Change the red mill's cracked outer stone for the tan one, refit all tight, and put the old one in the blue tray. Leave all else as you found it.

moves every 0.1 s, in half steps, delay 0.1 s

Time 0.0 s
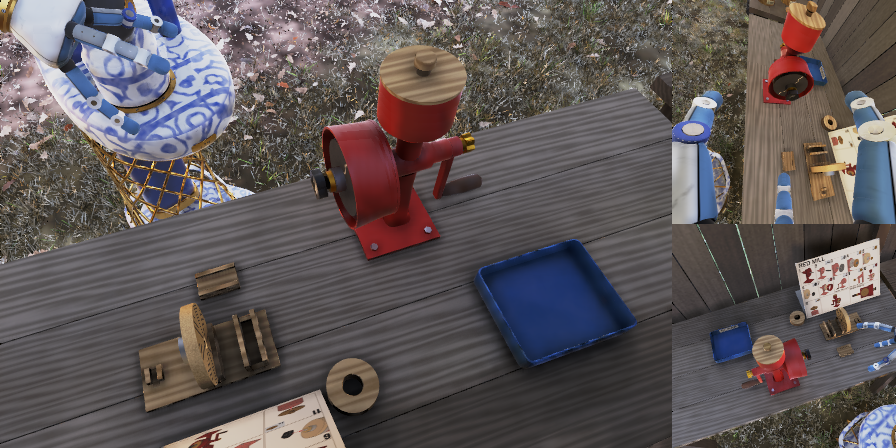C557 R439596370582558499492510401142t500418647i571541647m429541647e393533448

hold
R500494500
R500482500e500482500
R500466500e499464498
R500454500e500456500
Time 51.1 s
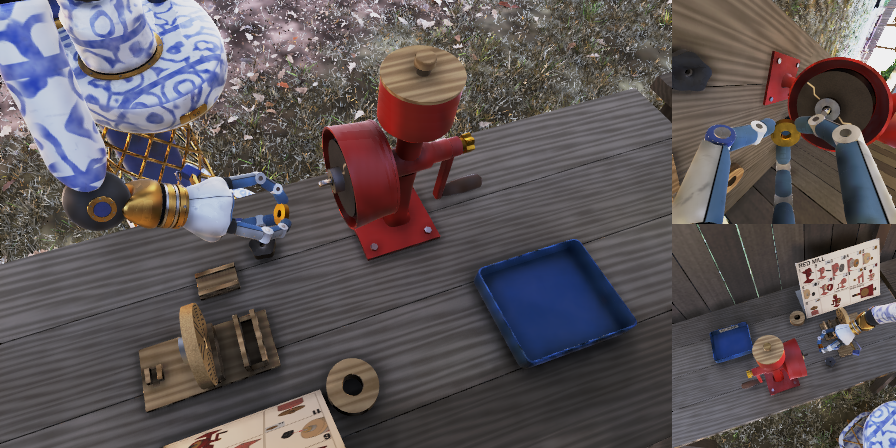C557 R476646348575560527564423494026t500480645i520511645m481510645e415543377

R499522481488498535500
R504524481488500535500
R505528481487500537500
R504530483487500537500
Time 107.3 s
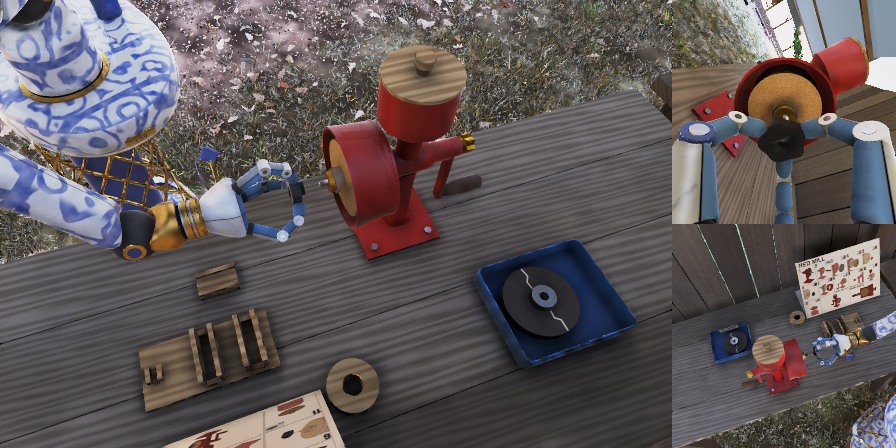C557 R484640357594500534528442423041t500470633i524514632m477513632e376575342

hold
hold
hold
hold
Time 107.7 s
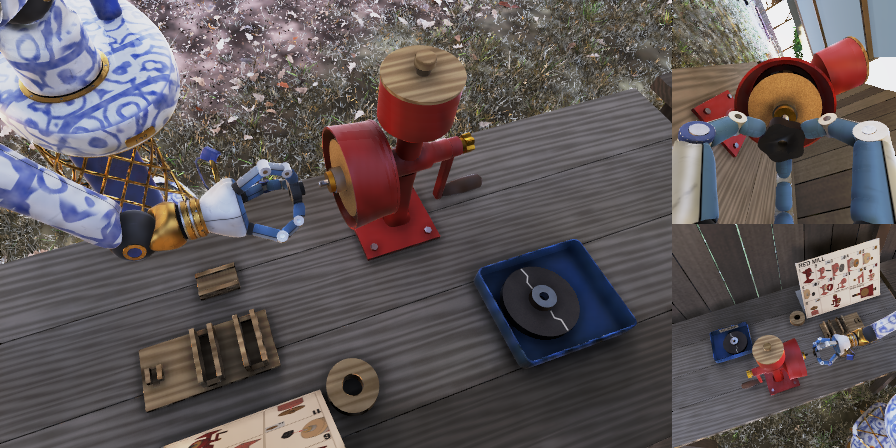C557 R484640357594500534528443423041t500470633i524514632m477513632e376575342

hold
hold
hold
hold
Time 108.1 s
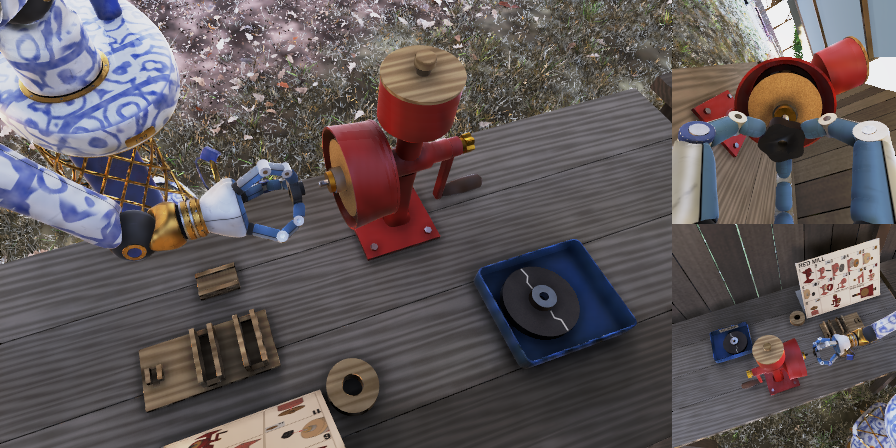C557 R484640357594500534528443423041t500470633i524514632m477513632e376575342

hold
hold
hold
hold
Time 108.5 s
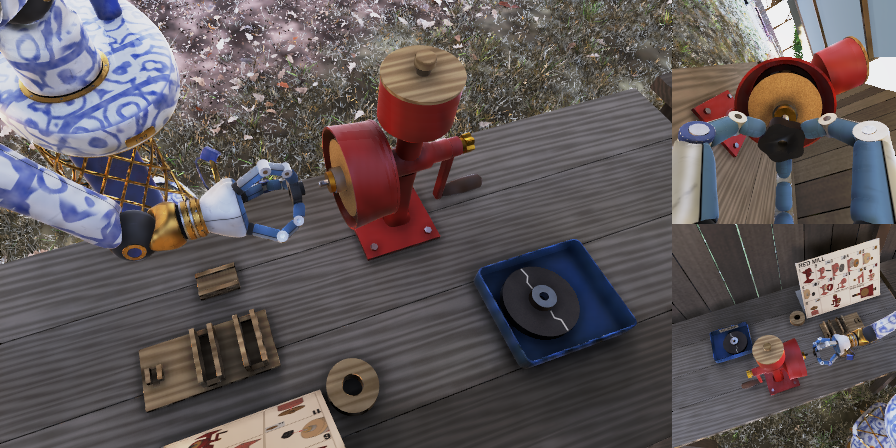C557 R484640357594500534528443423041t500470633i524514632m477513632e376575342

hold
hold
R504498500t500512493m514493493
R509498501
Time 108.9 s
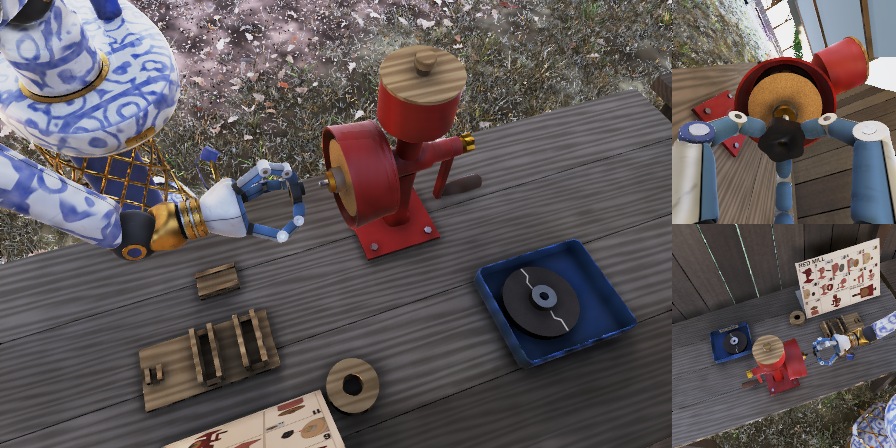C557 R484640357594500534528443423041t500470633i524514632m477513632e376575342

R516498502
R520496503
R523496504
R522498507
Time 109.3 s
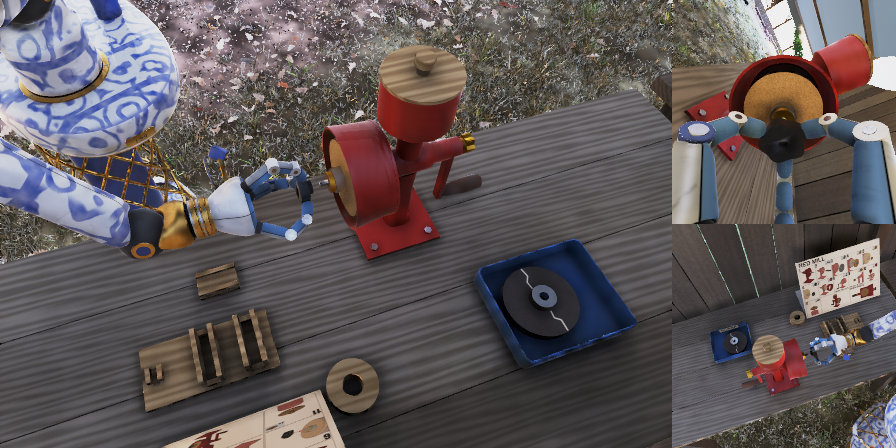C557 R488640358594500534528443423040t500470632i524514632m477514632e378575342

R520500507
R517500506
R513500506
R508500503
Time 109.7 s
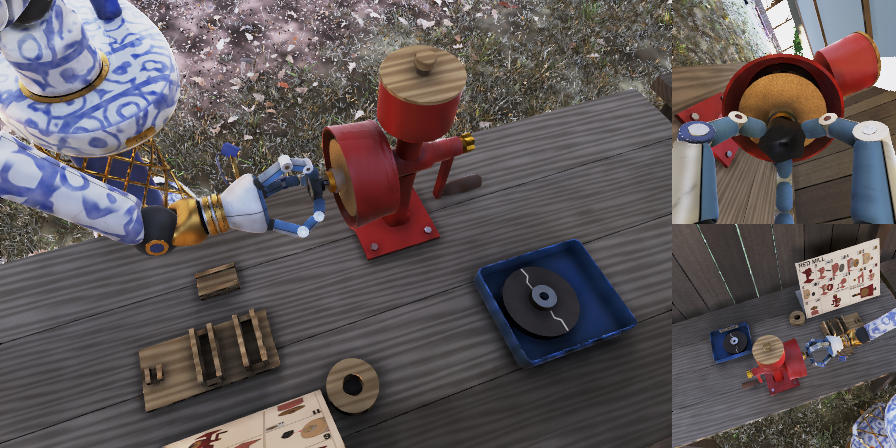C557 R492640359594500534528442423041t500470632i524514632m477514632e382576342

hold
hold
hold
hold
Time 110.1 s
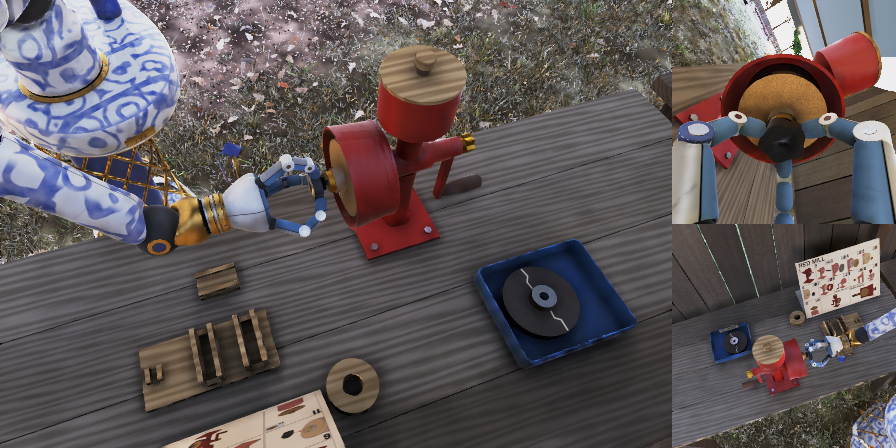C557 R492640359594500534528443423041t500470632i524514632m477514632e382577342

R503500501525500510500t500516492i480488488m518490490
R503500501553500520500t500516491i479488487m519489489
R503498501575500529500
R503498501592500533500
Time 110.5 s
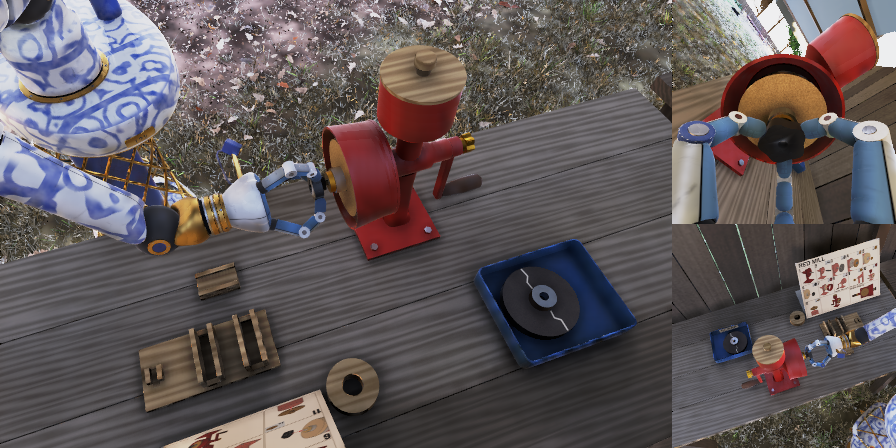C557 R492640359594500534533476409040t500470632i524514632m477514632e383576342

R501498502600500536500
R501498502603500537500
R501498502600500536500
R501498502600498536500
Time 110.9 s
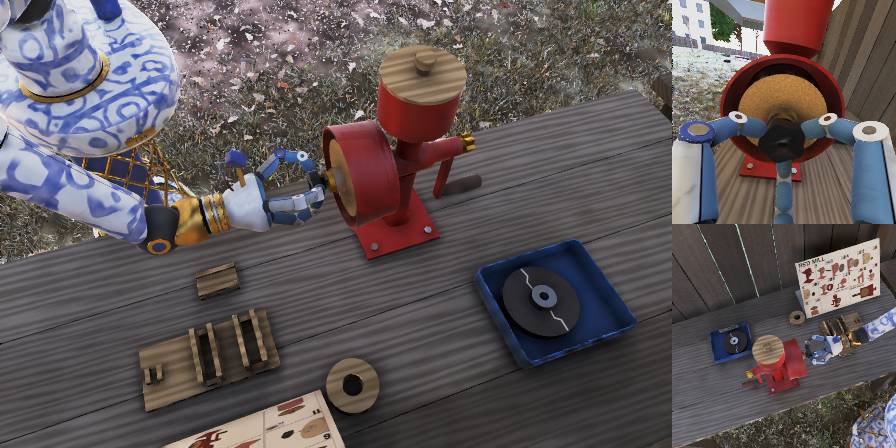C557 R492640359594500533530544415040t500470632i524514632m476514632e384575343

R501496502602498536500
R501496502602500536500
R500496500602500536500
R498496501600500536500
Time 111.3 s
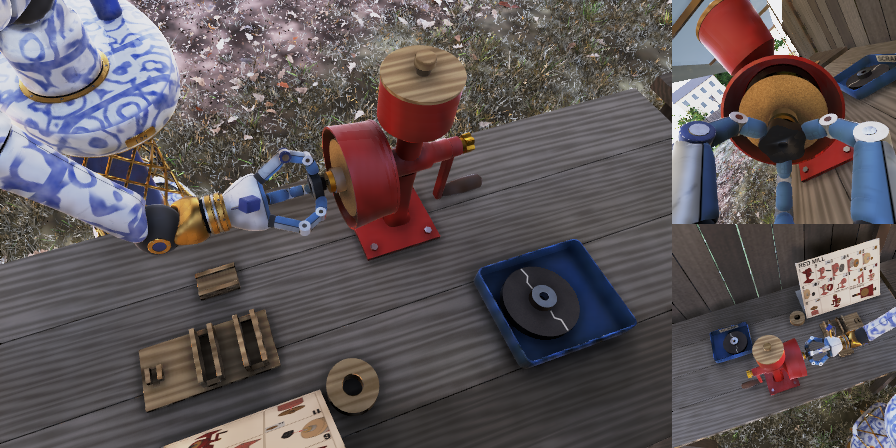C557 R492640360594500534507598481040t500471632i524515632m476514632e385574343

R498496501599500534500
R498496501601500534500
R498498501602500536500
R497498499602500536500
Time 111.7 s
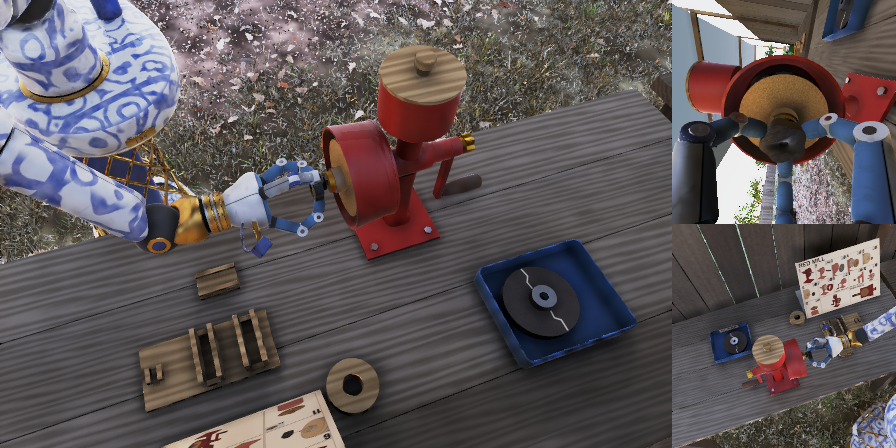C557 R492640360594501534481583553040t500471632i524515632m477515632e387573344

R497498499601500534500
R497498499601500534500
R497498499602500536500
R497498499602500536500
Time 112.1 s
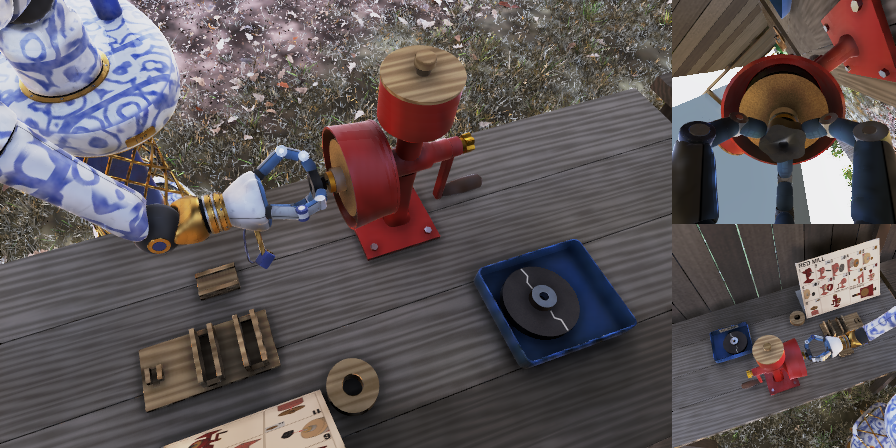C557 R492640360594501534466517593040t500471632i524514632m477514632e388572344

R496498500602502536500
R496498500599502534500
R495500498599502534500
R495500498597500535500
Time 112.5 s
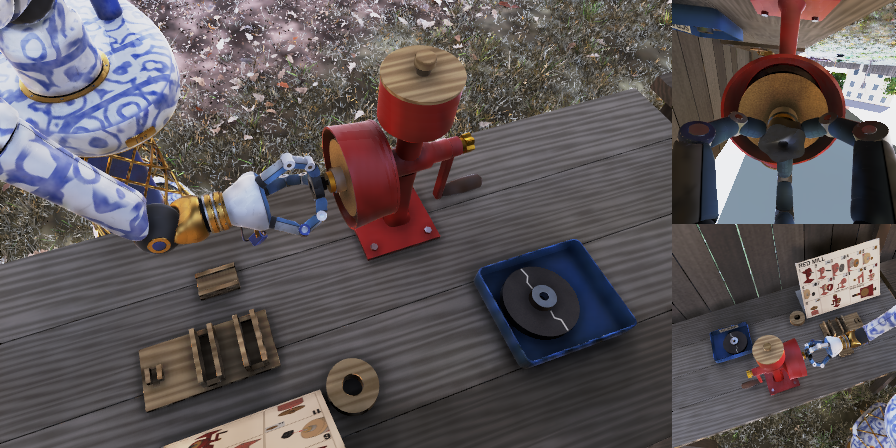C557 R492639360594500534470449581040t500470632i525513632m478514632e388572345

R495500498584500529500
R493500498565502524500
R493500498537502513500
hold
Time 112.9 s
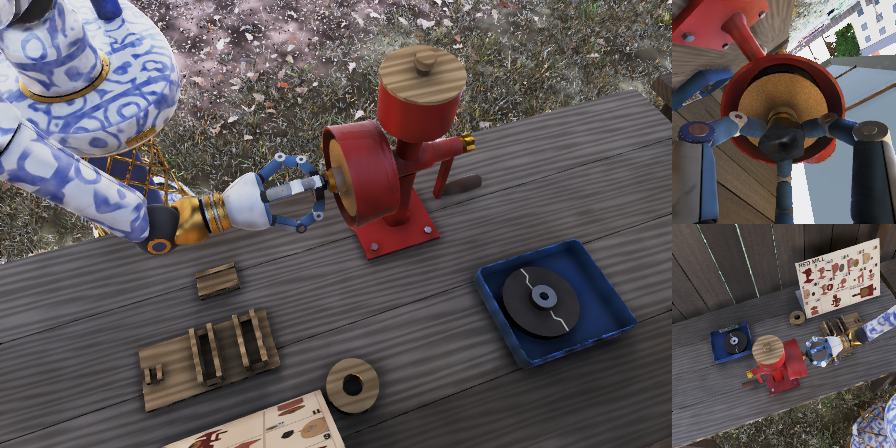C557 R492639360594500535486409538040t500470632i524514632m477514632e389571345

hold
hold
hold
hold
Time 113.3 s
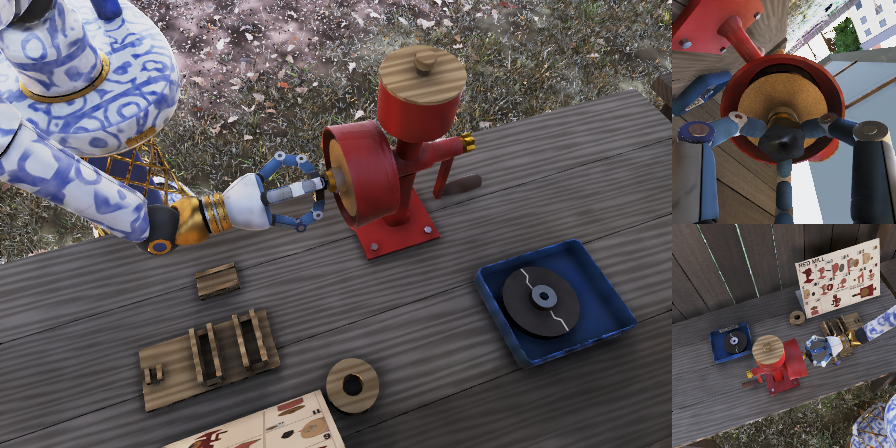C557 R492639360594499535486409538040t500470632i524514632m477514632e389572345

hold
hold
Rt500512494i484491491m514492493
Rt500504498i495497498m504497498
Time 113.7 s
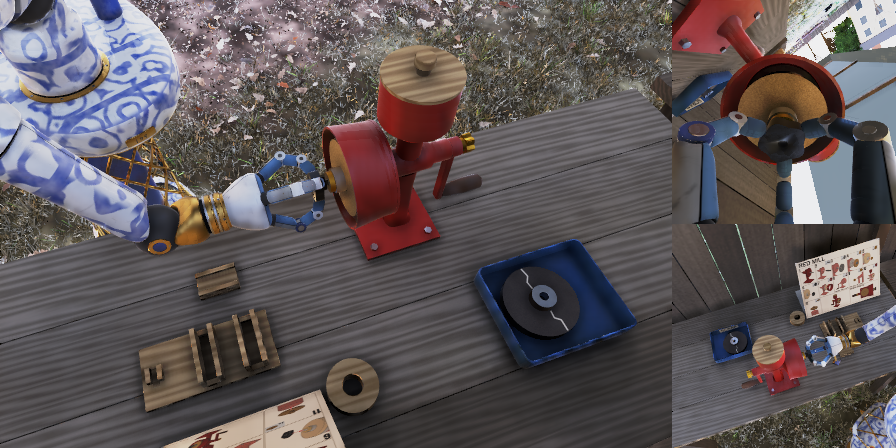C557 R492639360594499535486409538040t500470632i524514632m477514632e389572345

R494502500t500499501i501500500m500500501
R496502500496500500500t500499502i501501500m499501500
Ri502501500m499501500
R498502501493500498500t500499503m499501499
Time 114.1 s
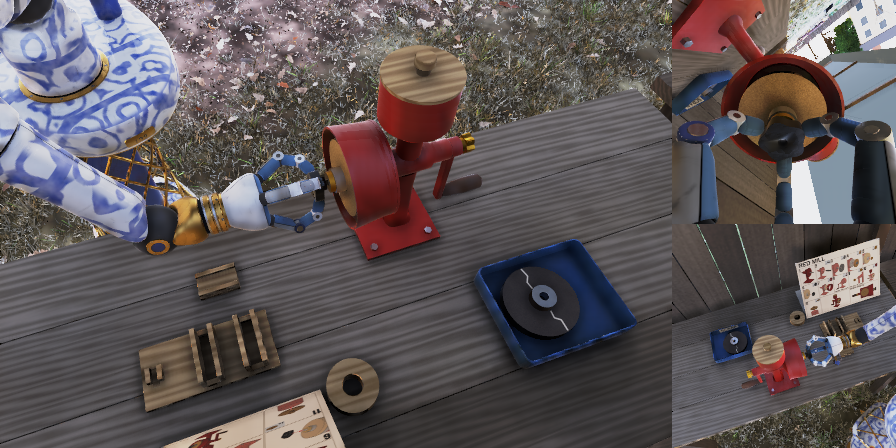C557 R492639360594500534485409539045t500468635i526515633m475515634e388572345

R498500501473500491500t500494506i506503505m494503503
R498500501448500482500t500493505m492504505
R500500500423500472500t500497502i504503504
R500500500408500467500t500500498m497501502
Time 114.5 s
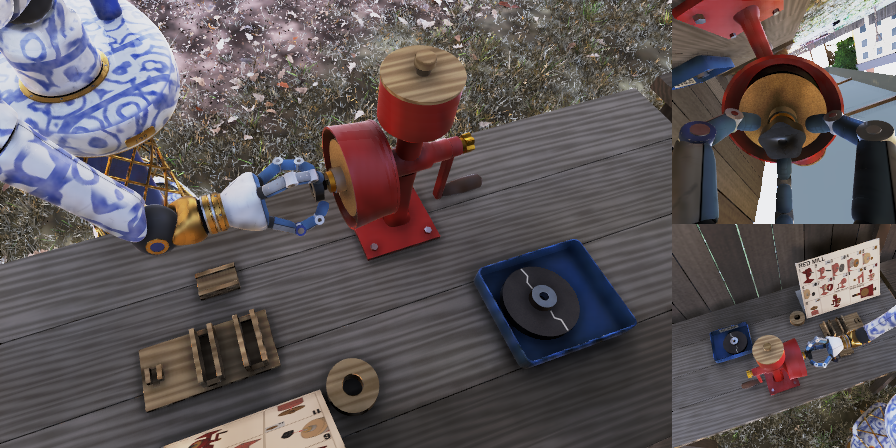C557 R492640360594500534477425562057t500462640i531517637m469518637e388572345

R500500500401500466500t500502497
R500500500398500464500m501500500
R500500500397500463500t500500499m501500500
R501500502397500463500t500499501
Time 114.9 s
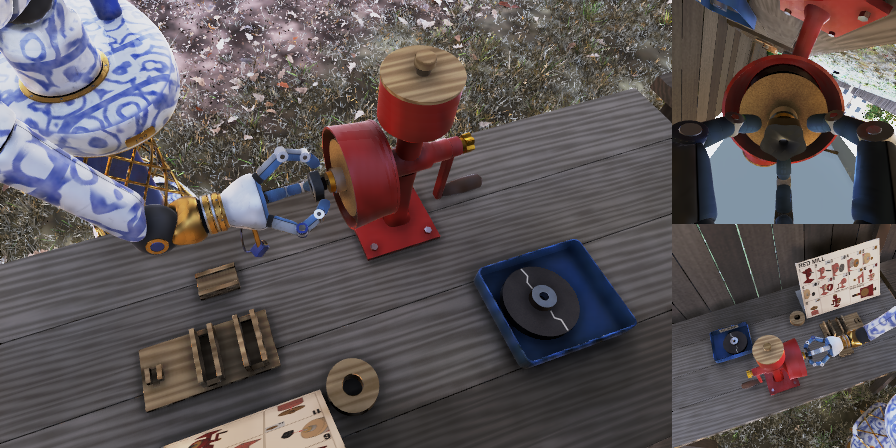C557 R492640360594500534466506594057t500464637i531518638m468519638e387572344

R501500502397500463500
R500500500400500464500
R500500500398500464500
R500498500398500464500
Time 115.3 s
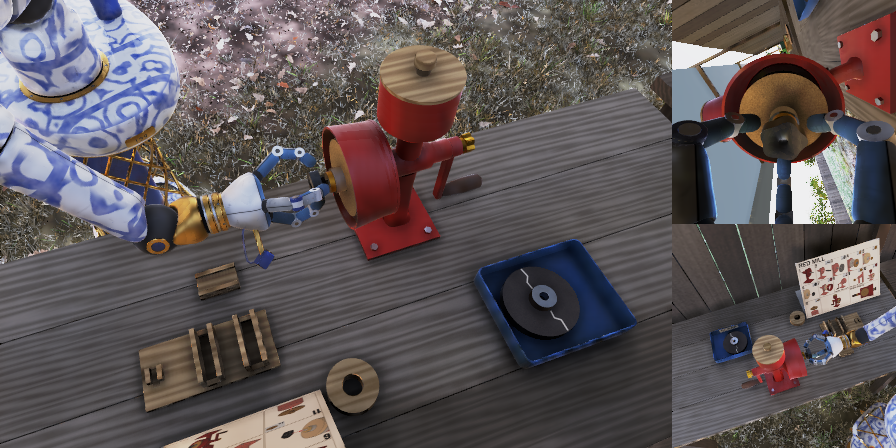C557 R492640360594500534478577561057t500463638i531518638m468519638e386573344

R500498500397500463500
R500500500397500463500
R500500500398500464500
R500500500398498464500
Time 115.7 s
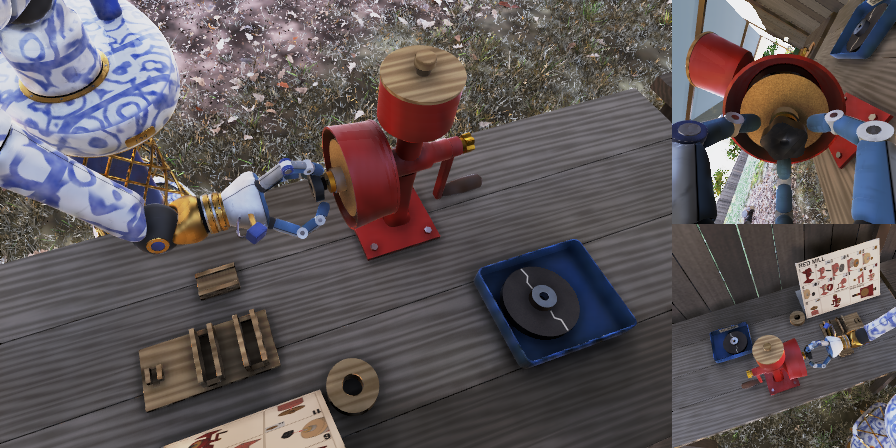C557 R492640360594500534501600498057t500463638i531518638m468519638e386573344

R500500500397498463500
R502500499397500463500
R500500500400500464500
R500500500400500464500
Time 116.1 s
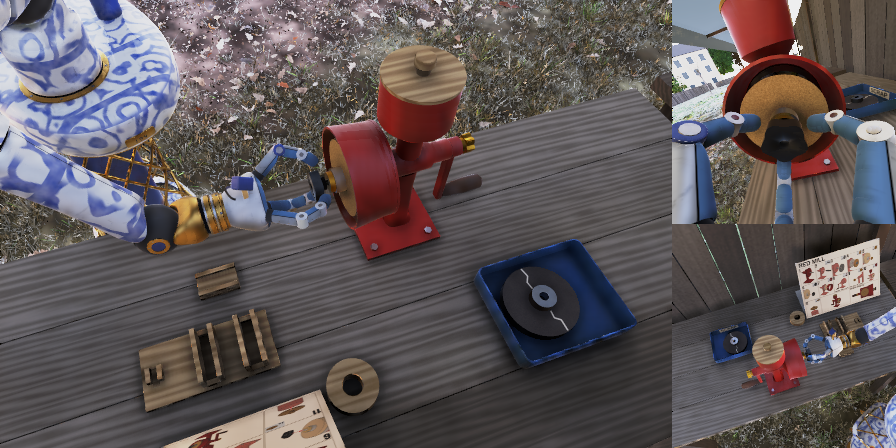C557 R492640360594500534527560424057t500463638i531518638m468519638e384575343

R500500500398500464500
R500500500398500464500
R501498502398498464500
R500498500397498463500
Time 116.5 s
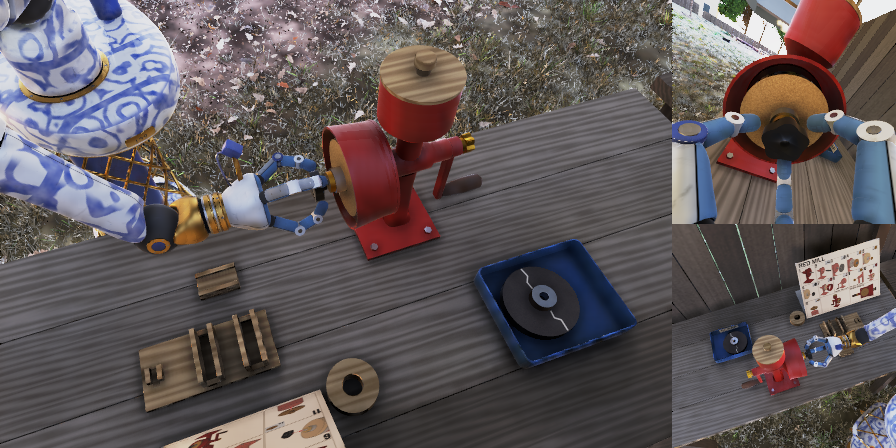C557 R492640360594500534534493406057t500463638i531518638m468519638e383575343

R500500500397500463500
R500500500398500464500
R500500500398500464500
R500500500401500466500t500502498i498499497m503498497
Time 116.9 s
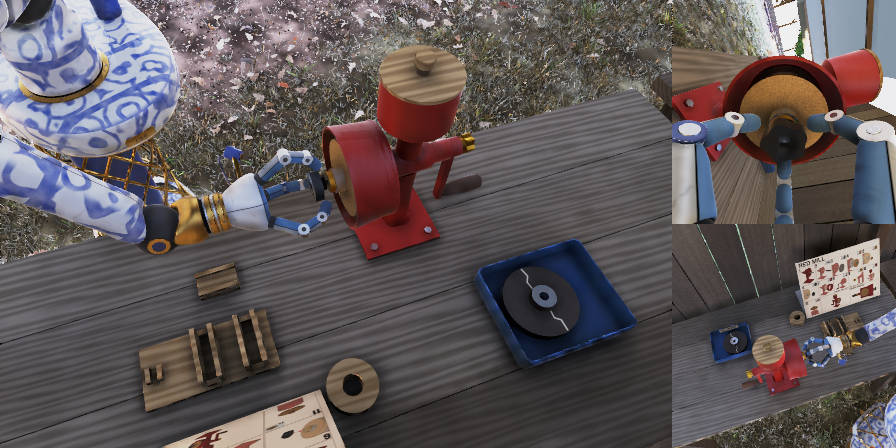C557 R492640360594500534518416449057t500463638i531518638m468519638e381577342

R500500500415500469500t500505494i496498495m505497494
R500498500435500476500m504497495
R500500500463500489500i496498497m504498497
Rt500501499i496498499m504498499
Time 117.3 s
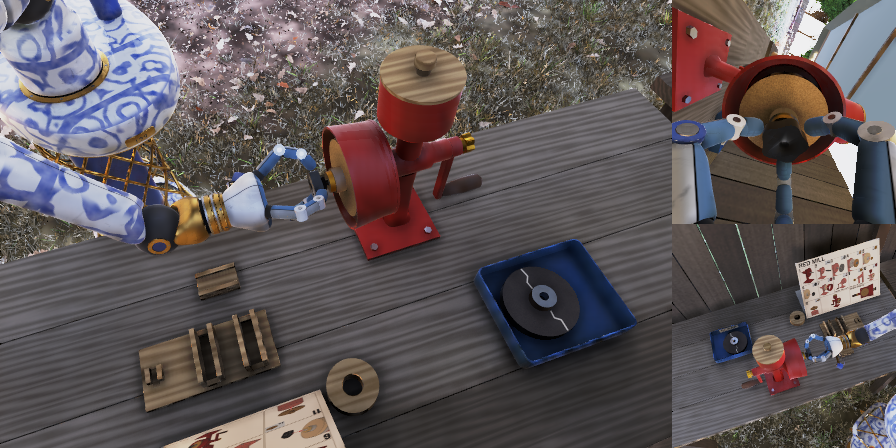C557 R492640360594500534502400493048t500468633i527516633m473516633e379579341

R500500500500500500500t500501500i496497500m505497500
R500498500503500501500t500502500i500499500m500500499
R500500500503500501500t500503500i501500500m499500500
R501500502507500502500t500503500
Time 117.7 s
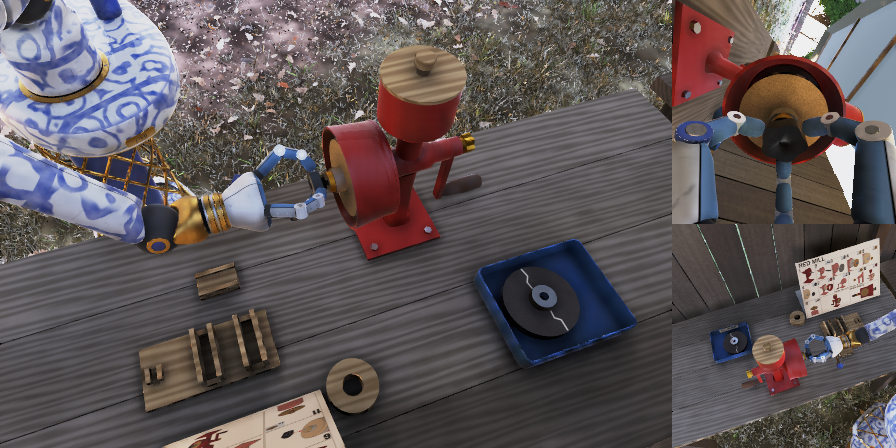C557 R492640360594500534502400494045t500470632i527515633m473515633e379578341

R500500500527500509500t500503500
R500500500552500518500t500501500i494497498m505497498
R500498500577500528500t500507496i485492492m514492492
R500498500595500534500t500513493i478488486m521488487
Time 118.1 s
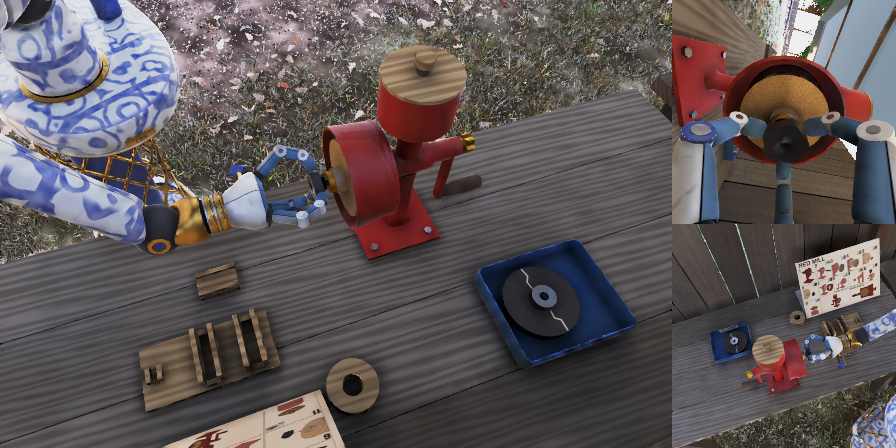C557 R492640360594500534512406467043t500471633i527515633m474515633e380578341

R500500500600500536500t500515492i477488485m522488486
R498500501602500536500m521489487
R498500501602502536500i479488486
R498500501602502536500
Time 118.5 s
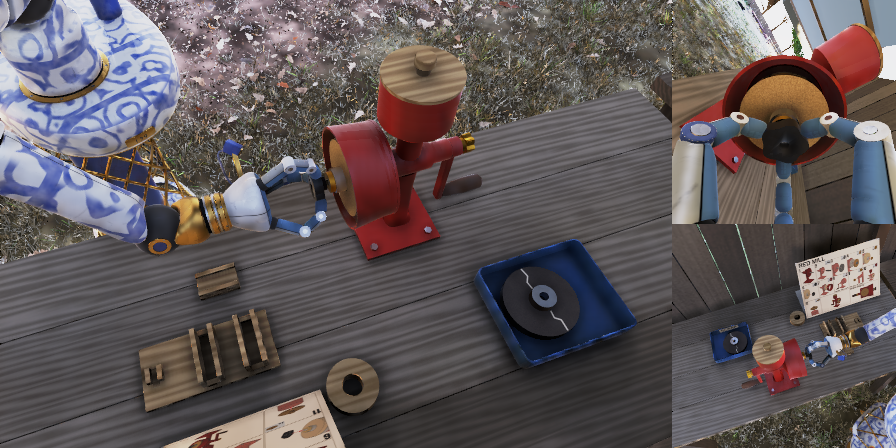C557 R492640360594500534532460414041t500472632i525514632m476514632e382576342

R498500501603500537500
R498500501603500537500
R498500501603502537500
R498500501602502536500
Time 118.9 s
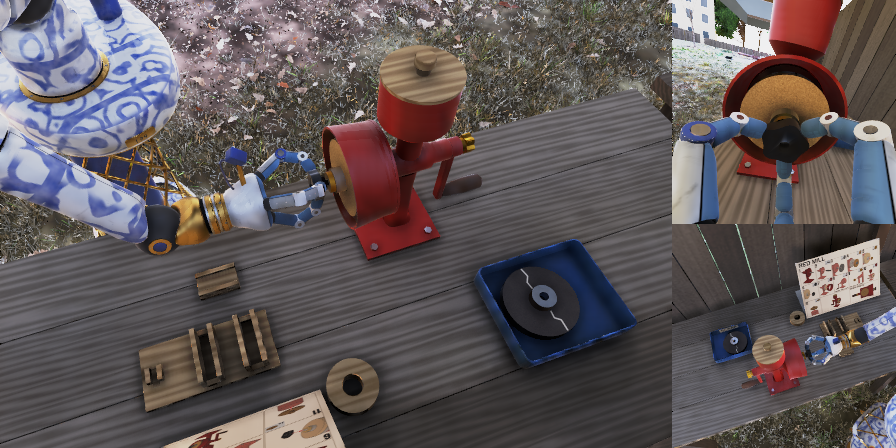C557 R492640360594500535532539414041t500472632i525514632m476514632e384575343

R498500501602502536500
R498500501603502537500
R498500501603502537500
R498500501603502537500
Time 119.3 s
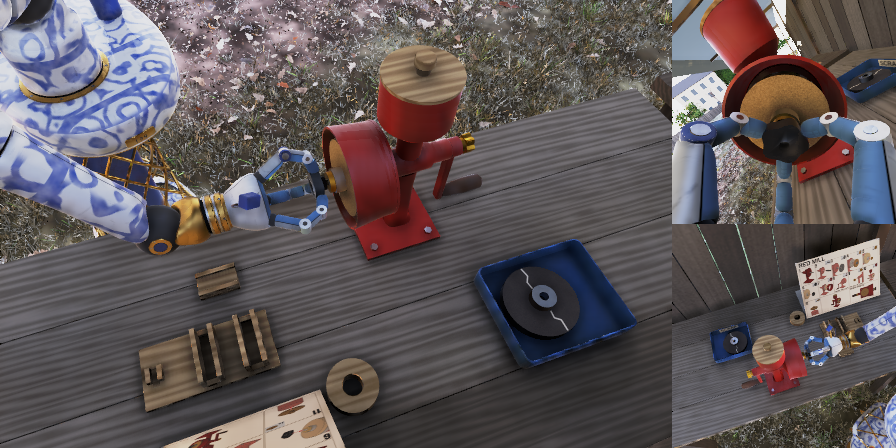C557 R492640360594500535512594468041t500472632i525514632m476514632e386574343

R498500501603500537500
R498500501603500537500
R498500501603500537500
R498500501601500538500
